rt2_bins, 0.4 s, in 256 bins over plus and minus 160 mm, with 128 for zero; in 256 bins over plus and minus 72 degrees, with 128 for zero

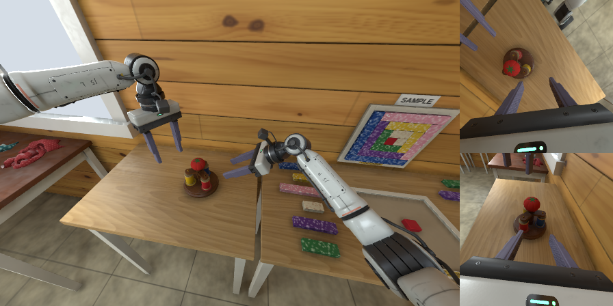R 572 95 115, 11 78 -62, 99 -14 0, 70. L 515 299 204, 0 0 -100, -86 51 0, 69. Base. Camera 153 16 548, 75 15 -64, 19 -98 0

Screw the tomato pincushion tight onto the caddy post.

1 128 128 128 128 128 128 116 128 128 128 128 128 128 118 128 128 128
